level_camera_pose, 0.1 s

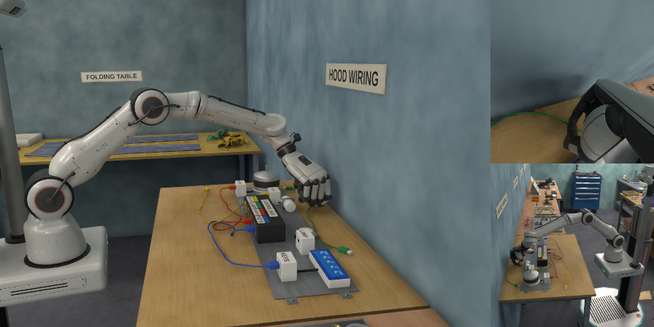R 214 477 1289, 5 100 6, 74 0 -67, 0, tips 24 58 155, 26 74 157, 9 64 90, -14 60 81, -31 59 73. Base. Camera 483, 0 24 97, 100 2 0
R554619572505600506574500433000t500500500i500500500m500500500r500500500l500500500 B500500500

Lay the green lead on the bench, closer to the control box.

R554616572t503519489i504482488m500500499r499502499l501500500
